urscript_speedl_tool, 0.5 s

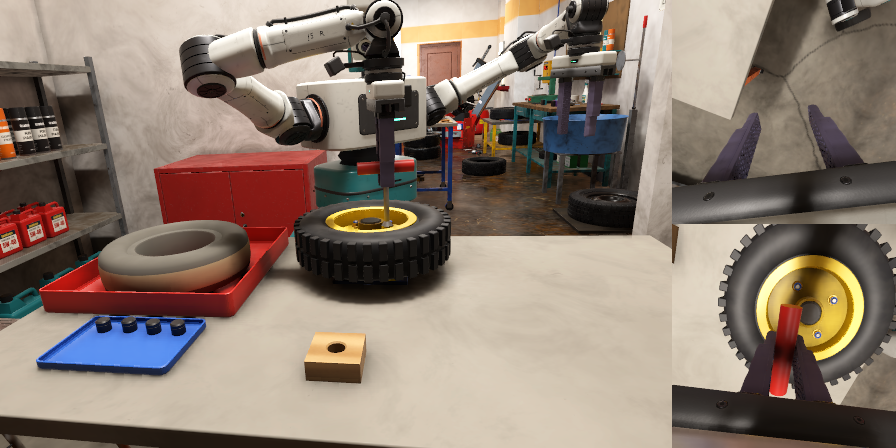R 81 155 774, 0 100 0, -4 0 100, 21. L 553 120 1038, 0 100 0, -38 0 92, 62. Base. Camera 1197, -2 29 96, 100 6 0

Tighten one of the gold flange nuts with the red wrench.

speedl(in_tool([0.001, -0.002, 0.000, 0.01, -0.01, 2.22]), a=5) # right
rq_move(255) # right
speedl(in_tool([0.000, 0.000, 0.000, 0.00, 0.00, 0.00]), a=5) # left
rq_move(132) # left
set_base([0.000, 0.000, 0.000])
